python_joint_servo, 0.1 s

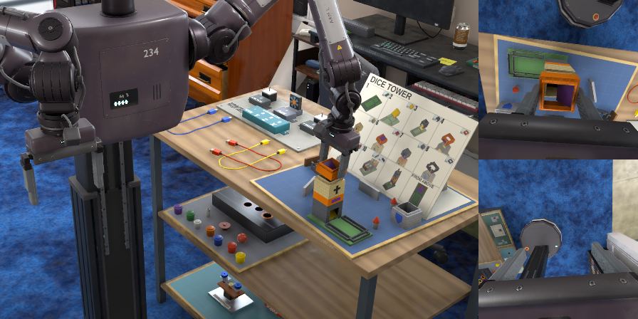R joints -14 132 36 129 -73 41 154, 366 -249 1211, 0 0 -100, 0 -100 0, 110. L joints -6 130 -52 121 -27 14 -153, 215 510 971, -9 -2 -100, -99 -13 9, 57. Torso joints 828. Base. Camera 1440 -571 1861, -74 48 -48, 53 85 2
right.servo_j([-0.242, 2.299, 0.628, 2.244, -1.274, 0.708, 2.679])
right.gripper.move(0.110)
left.servo_j([-0.113, 2.269, -0.913, 2.107, -0.473, 0.250, -2.673])
left.gripper.move(0.057)
torso.move(0.828)
base.move(0.000, 0.000, 0.000)

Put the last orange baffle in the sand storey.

right.servo_j([-0.241, 2.298, 0.628, 2.244, -1.274, 0.708, 2.679])
left.servo_j([-0.129, 2.261, -0.895, 2.108, -0.476, 0.241, -2.698])
left.gripper.move(0.054)
